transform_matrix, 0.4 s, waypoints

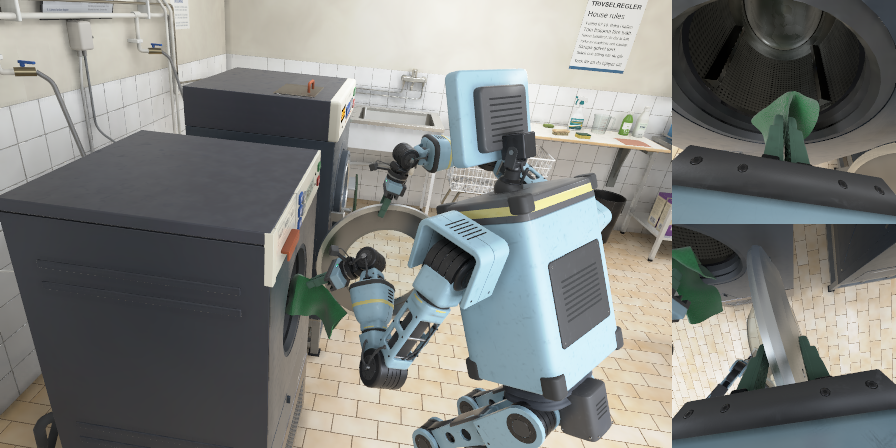R 544 6 1022, 16 21 -96, 75 -66 -2, 40. L 489 327 868, 65 52 -55, 64 -77 2, 5. Camera -442 1031 1641, 69 -58 -44, -61 -79 8
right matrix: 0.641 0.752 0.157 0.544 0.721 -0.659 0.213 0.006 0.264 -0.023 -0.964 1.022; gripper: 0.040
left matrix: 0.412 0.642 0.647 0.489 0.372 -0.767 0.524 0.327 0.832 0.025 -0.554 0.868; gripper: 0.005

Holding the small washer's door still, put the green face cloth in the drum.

right matrix: 0.650 0.743 0.161 0.545 0.709 -0.669 0.223 0.005 0.273 -0.031 -0.961 1.025; gripper: 0.000
left matrix: 0.411 0.644 0.645 0.489 0.371 -0.764 0.527 0.327 0.833 0.023 -0.554 0.834; gripper: 0.000
